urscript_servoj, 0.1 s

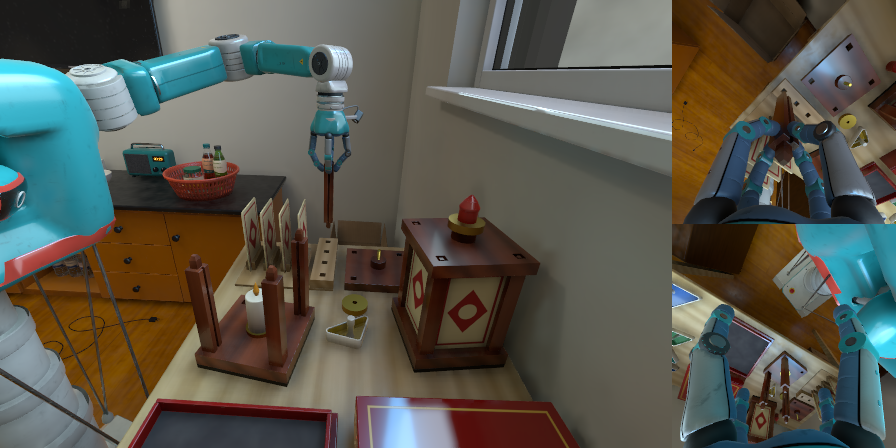R joints 109 40 -54 124 122 -98 18, 245 -66 343, 0 0 -100, -9 100 0, 126, tips 0 -73 123, 72 0 123, 0 72 123, -72 0 123. L joints 85 96 -80 96 -75 87 35, 429 500 227, 0 0 -100, 96 29 0, 15, tips 0 14 123, 15 0 122, 0 -15 123, -14 0 122. Torso joints 378. Base. Camera 685 -179 427, -30 85 -43, 94 34 2
servoj([1.8998, 0.6980, -0.9450, 2.1580, 2.1232, -1.7074, 0.3096]) # right
rq_move(0) # right
set_thumb([0.000, -0.073, 0.123]) # right
set_index([0.072, 0.000, 0.123]) # right
set_middle([0.000, 0.072, 0.123]) # right
set_ring([-0.072, 0.000, 0.123]) # right
servoj([1.4768, 1.6682, -1.4015, 1.6833, -1.3105, 1.5107, 0.6134]) # left
rq_move(224) # left
set_thumb([0.000, 0.014, 0.123]) # left
set_index([0.015, 0.000, 0.122]) # left
set_middle([0.000, -0.015, 0.123]) # left
set_ring([-0.014, 0.000, 0.122]) # left
set_torso([0.378])
set_base([0.000, 0.000, 0.0000])

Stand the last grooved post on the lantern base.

servoj([1.5605, 1.6615, -1.3407, 1.6676, -1.2792, 1.6490, 0.6457]) # left
rq_move(254) # left
set_thumb([0.000, -0.008, 0.108]) # left
set_index([-0.016, 0.000, 0.101]) # left
set_middle([0.000, 0.016, 0.100]) # left
set_ring([0.016, 0.000, 0.100]) # left
